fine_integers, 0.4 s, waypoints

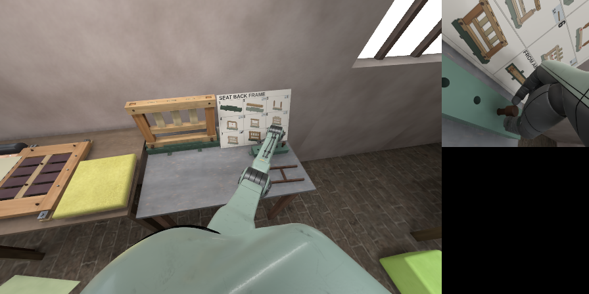R 357 -763 79, -31 -29 -91, 69 -72 0, 13, tips 19 34 149, 20 81 151, 8 53 89, -13 48 80. Base. Head -40 50. Camera 89 -50 833, 49 -41 -77, -64 -77 0
35696,-76305,7908,27116,10850,-5998,1345,1924,3425,14864,2020,8106,15068,805,5256,8920,-1326,4843,7962,0,0,0,-6983,8721

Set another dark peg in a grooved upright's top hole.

35700,-76303,7917,27117,10849,-5997,0,2028,5043,14476,2256,6394,14681,804,5258,8522,-1326,4843,7562,23,0,0,-6964,8722
